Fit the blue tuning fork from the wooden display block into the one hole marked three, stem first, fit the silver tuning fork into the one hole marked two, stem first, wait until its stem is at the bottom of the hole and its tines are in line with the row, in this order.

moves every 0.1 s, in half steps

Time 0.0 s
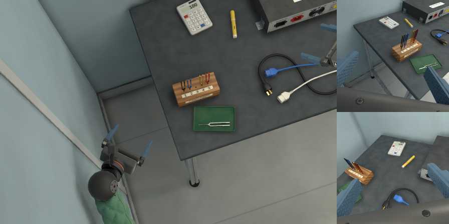C570 R588850427430546555559495580110e746825352 L443865358534543584589515456110e460927227

R502496497500500500460 L502496497500500500460
R493498496501498498460 L507500500499502502460
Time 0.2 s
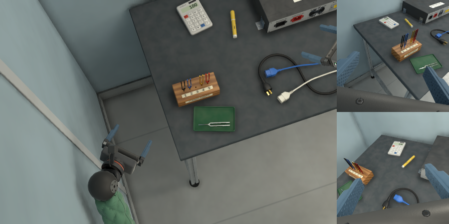C570 R588850427430546554559495581092e746825352 L443865358534543583589515456096e460927227

R482502496499496497460 L520504503497504505460
R458512495498490492460 L542516512493506512460
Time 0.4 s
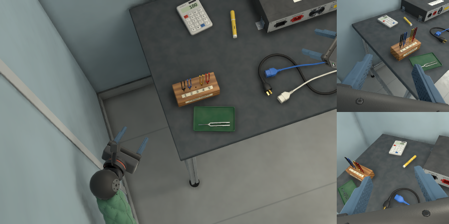C570 R586851426429547553557494582067e744825354 L445866358534545582588516455057e460927228

R434520492497484486460 L564526521487510518463
R412528490496478481500 L584536529482516524500
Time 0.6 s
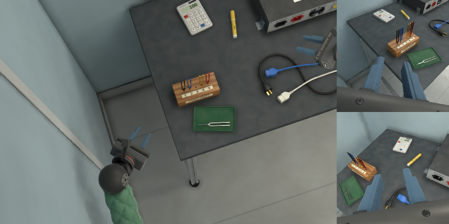C570 R578853426429552548552492585030e740824361 L452870361534552578584520450030e460926229

R400532490495476478500 L591540531480518528500
R399532489495476478500e401504617 L589538527479518527500
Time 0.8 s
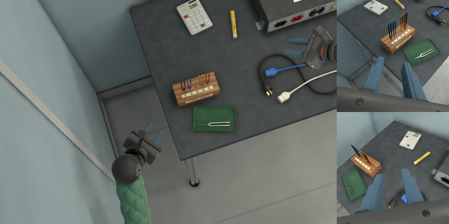C570 R567857425430559540543490590030e731824372 L462874365533561572579524443030e460924232

R402530486496478481500e401510610 L581534525480516525500
R412524485496478483500e405516599 L573530519483516523500
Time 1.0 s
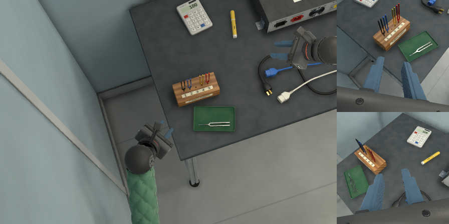C570 R557861424431564534535489593030e722824382 L470878368531569565573527437030e460922235

R425520488498480485500e413534594 L560526517486514519500
R433518491497482486500e417540587 L551522513486512519500
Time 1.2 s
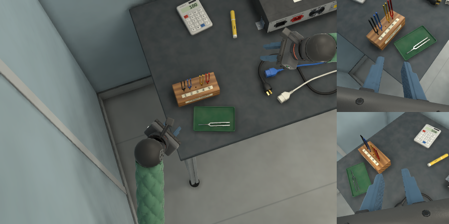C570 R549863423433569528528488595030e714826391 L476881370529574560568528432030e461920238

R437520491497484486500e417532576 L546520513487512518500
R441518492496486488500e420522563 L542518512488512516500
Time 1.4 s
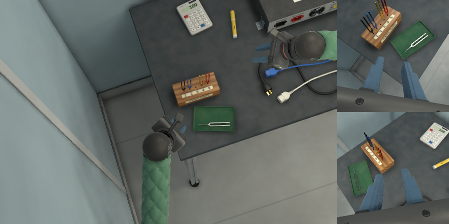C570 R543866423435572524522488597030e706829398 L480884372527578556563529428030e461917240

R441516492497486489500e419506551 L540518511488510516500
R441516492497486489500e419484535 L537520509488510516500
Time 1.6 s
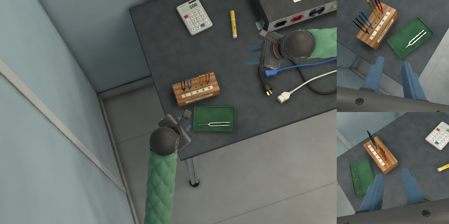C570 R537868423437575520517489598030e699830403 L484886373524582551559529425030e462915242

R440516491499486487500e414466524 L537518509488512516500
R437516491497484486500e407460520 L539520510487512518500
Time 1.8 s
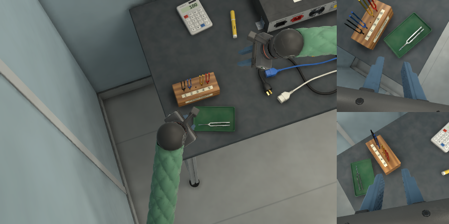C570 R530870422440579516512489599030e692826405 L488888374522586546554529421030e462913245

R433518491497482486500 L539520513487512518500
R430520492497482486500 L538522512486512519500
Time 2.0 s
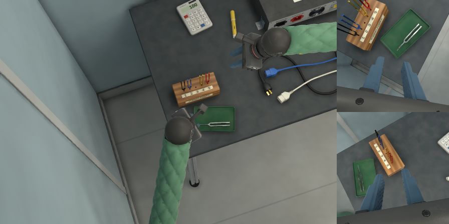C570 R523872422444582511505490599030e683821406 L492891376518589541549528417030e463910248

R424522490495482485500 L538522512485514521500
R418524491494480482500 L540524511483516523500
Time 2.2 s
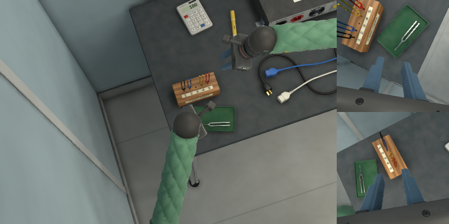C570 R515875421448585506498492600030e673817407 L495894377513593535542527413030e464907251

R412528490496478481500 L539526510482516524500e507438530
R408528489496476481500 L538526512481516526500e505420526
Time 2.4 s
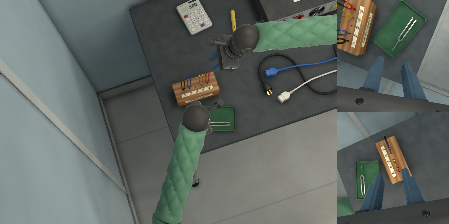C570 R506878421454589501489494599030e660813408 L499897379506596528535525410030e465902254

R404532487496476481500 L538526512480518528500e508408529
R408538489496476481500 L541528514479520529500e517416537
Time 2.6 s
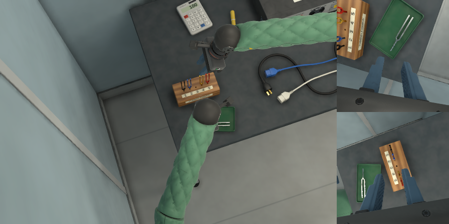C570 R496882420461592495480497598030e646811408 L503900380498598521526521406030e465893256

R427548492495482485500 L539526513479518529500e524408541
R454554495498488492500 L539526513480518528500e531418545
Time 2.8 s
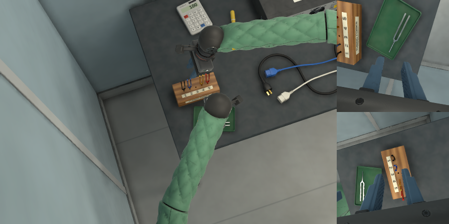C570 R488888420467594491474500597030e634812409 L507904382489598514518516403030e467883260

R479546496500494496500 L539524513480518528500e539440555
R492534495 L539528513480518528500e542448554
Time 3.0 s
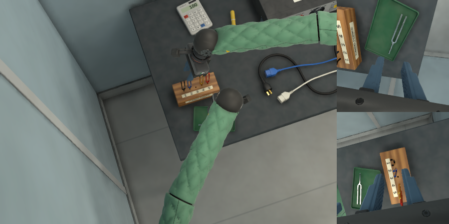C570 R486892419468594491472500596030e629813409 L511907384480598508510510401030e471875264

R500516496 L529538511482516524500e540450549
R500506496500500500500 L518548509485514521500e536466541
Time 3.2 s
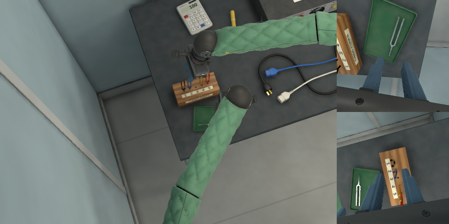C570 R486894419468594491472500596030e628813410 L513911385472596503504505400030e474869268

L501558506489510514500
L492562502493506507500
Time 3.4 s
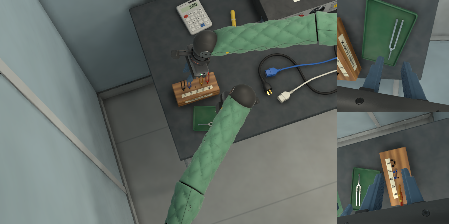C570 R486895419468594491472500596030e627814410 L513918386467595501501501400030e477868271

R499496497 L486556500497504505500
L491538499
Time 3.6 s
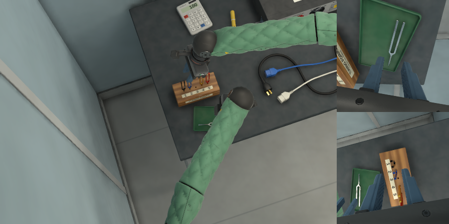C570 R486895419468594491472500596030e627814410 L511923386466594500500500400030e477871271

L497516498
L499504497
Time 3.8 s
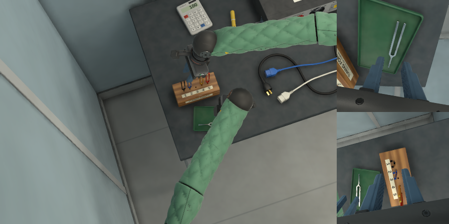C570 R486895419468594491472500596030e627814410 L511925386466594500500500400030e476872271

hold
R502496497
L502498497
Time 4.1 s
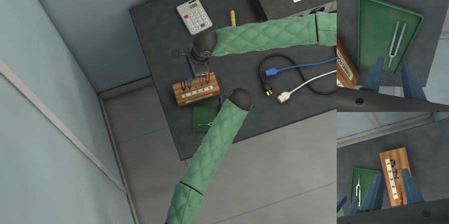C570 R486894419468594491472500596030e627814410 L511925386466594500500500400030e476872271

hold
hold
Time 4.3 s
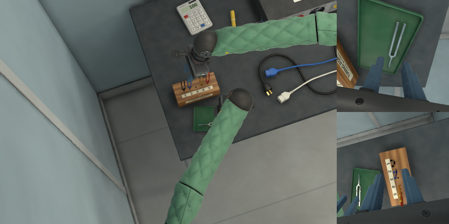C570 R486895419468594491472500596030e627814410 L511925386466594500500500400030e476872271

R501492494
hold
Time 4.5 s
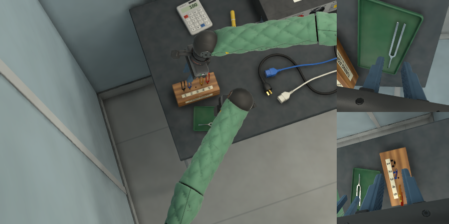C570 R486894419468594491472500596030e628814410 L511925386466594500500500400030e476872271

hold
hold
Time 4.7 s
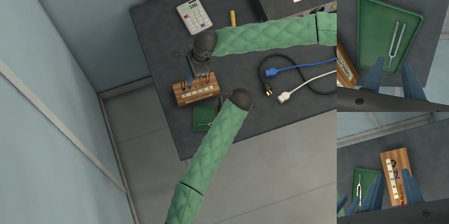C570 R486894419468594491472500596030e628813409 L511925386466594500500500400030e476872271

R501508498500500500494 L497506498500500500493
R503520499 L492518497
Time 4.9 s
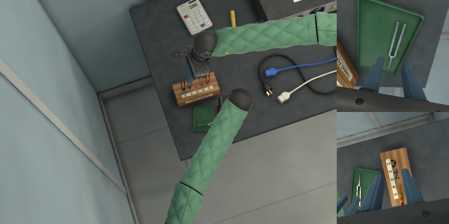C570 R486895419468594491472500596024e627814410 L511926386466594500500500400030e476873271

R503532499 L487532499e501524506
R502536501 L485538498e501524506
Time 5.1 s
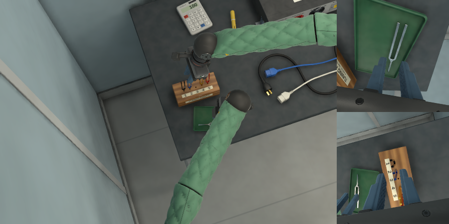C570 R486899419468594491472500596024e627815410 L509930386466594500500500400023e476874271

R501536498 L485536498e501526506
R501532498 L489530495e501526503
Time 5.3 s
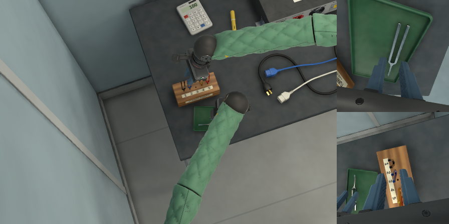C570 R486903419468594491472500596024e626816411 L508934386466594500500500400023e475876271

R502524497 L492518497
R502518497 L497510498
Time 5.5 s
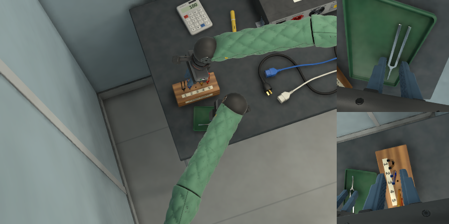C570 R486906419468594491472500596024e626817411 L507936386466594500500500400023e475877270

R502508497
hold
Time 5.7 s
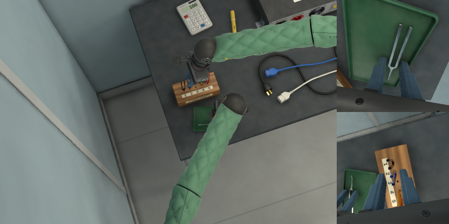C570 R486907419468594491472500596024e626818411 L507937386466594500500500400023e475878270

hold
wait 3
L501494494
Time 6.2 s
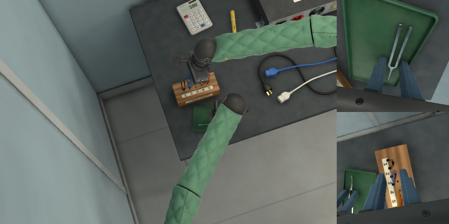C570 R486907419468594491472500596024e626818412 L507937386466594500500500400023e475878270

hold
hold
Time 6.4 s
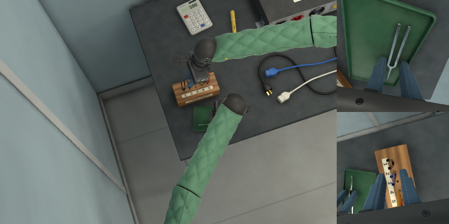C570 R486907419468594491472500596024e626818412 L507936386466594500500500400023e475878270

hold
L502498501
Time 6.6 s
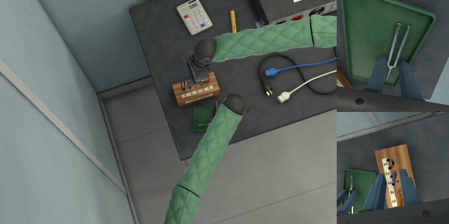C570 R486907419468594491472500596024e626818412 L507936386466594500500500400023e475878270

R501496498500500500476 L502500501500498500477
hold
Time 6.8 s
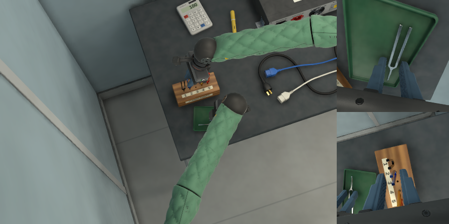C570 R486907420468594491472500596023e626818412 L507937386466594500500500400023e475878270

L501498498500500500500
R500496496
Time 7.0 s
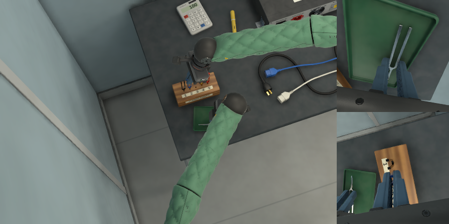C570 R486907420468594491472500596004e626818412 L507937386466594500500500400014e475878270

hold
hold
L502494497
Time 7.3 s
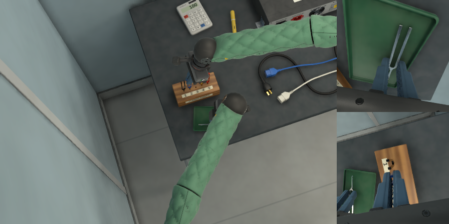C570 R486907419468594491472500596004e625818411 L507937386466594500500500400014e475878270

R502488497 L502484497
R502480497 L501472498
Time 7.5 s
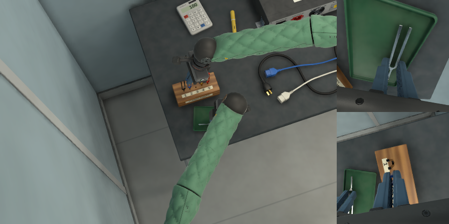C570 R486906419468594491472500596004e626817411 L507935386466594500500500400014e475878270

R502474497 L498454499504498498500
R502470497 L493444500506494494500
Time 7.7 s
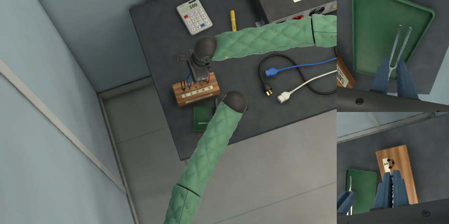C570 R487904419468594491472500596004e626817411 L507931387467594501501501400014e475876270

R500466496 L485452502515488488500
R502464497 L480466506521482482500e484514480
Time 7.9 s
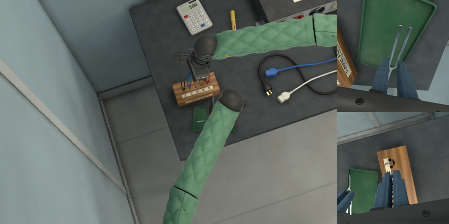C570 R487901419468594491472500596004e627816411 L505926387472596505506507400014e474875268

R509470501 L477476507524480480500e480528476
R518478504 L476474508524480480500e482532477
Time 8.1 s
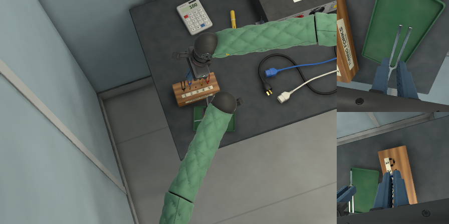C570 R487898420468594491472500596004e628815410 L502924388478597511514514402014e471877265

R527490505 L478476510527480479500e479540470
R529498506 L476474511527480479500
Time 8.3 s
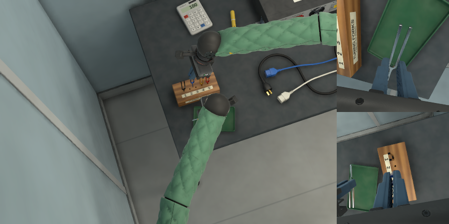C570 R490898421468594491472500596004e630816411 L500922390484597518523522405014e469880261

R521504504 L475474510527480479500
R510508499 L473474509524480480500
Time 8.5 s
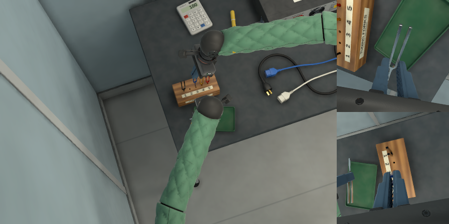C570 R492899421468594491472500596004e633816411 L498919391490596526531528409014e466883258

R504506498 L473472509525480478500
R502500497 L473474509525480478500
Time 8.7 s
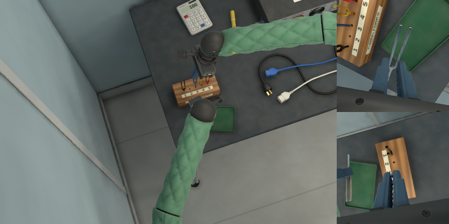C570 R492900421468594491472500596004e633816411 L494917392495594534540533414014e464886254

L476472508527480479500
L478472510526480481500
